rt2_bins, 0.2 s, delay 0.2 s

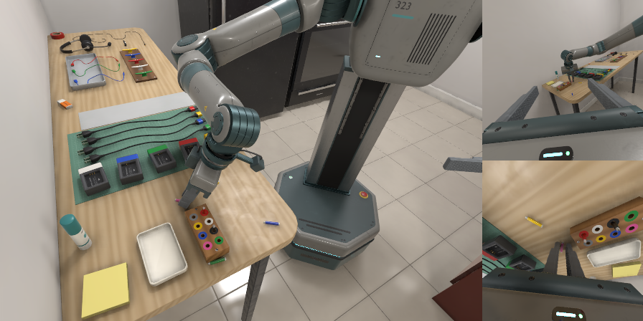R 624 -466 17, 5 -43 -90, 99 11 0, 16. L 598 51 215, 14 -99 -7, -99 -14 -8, 128. Camera 965 -260 514, -71 -16 -69, -27 96 6

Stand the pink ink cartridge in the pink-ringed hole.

0 128 128 128 128 128 128 222 128 128 128 128 128 128 0
